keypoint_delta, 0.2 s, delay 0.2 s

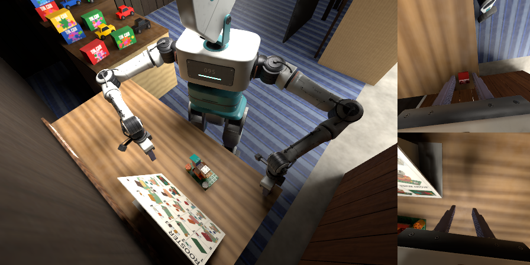R -287 855 424, 0 100 0, -68 0 73, 51. L 296 917 261, 11 99 -10, 67 0 74, 51. Base. Camera 938, -4 84 54, 100 4 0

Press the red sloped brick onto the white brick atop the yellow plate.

R500500500 L500500501473501469527501528 B500500500
